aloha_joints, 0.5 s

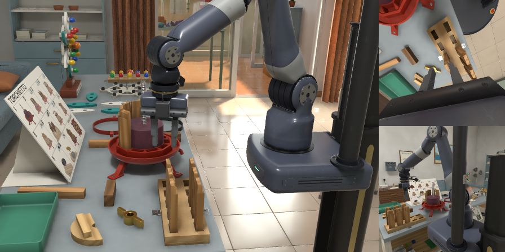R joints -24 29 90 0 61 -53, 451 177 192, 0 0 -100, -98 21 0, 36. Torso joints 517. Base. Camera 516 1128 587, -12 -93 -35, -99 12 2
[-0.426, 0.505, 1.574, -0.005, 1.062, -0.931, 0.33, 0.517, 0.000, 0.000, 0.000]

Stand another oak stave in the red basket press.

[-0.495, 0.621, 1.623, -0.004, 0.901, -1.078, 0.33, 0.517, 0.000, 0.000, 0.001]
